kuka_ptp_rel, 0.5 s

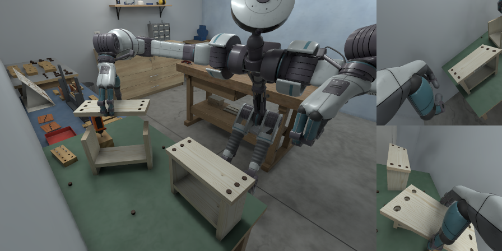R joints 125 75 -84 110 99 -65 -4, 675 -354 285, -2 0 -100, 78 63 -1, 106, tips 21 -4 153, 30 122 154, 6 123 154. L joints 138 84 -84 130 88 -76 33, 564 340 354, 0 0 -100, -97 26 0, 6, tips 24 -39 133, 26 -78 136, 9 -54 93. Torso joints 420. Base. Camera 1047 360 646, -65 -54 -53, -64 77 0

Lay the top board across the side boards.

R: PTP_REL {A1 -3.81, A2 -5.51, A3 0.12, A4 -3.83, A5 1.69, A6 2.15, A7 -7.50}
R: GRIP(91.3)
L: GRIP(6.4)
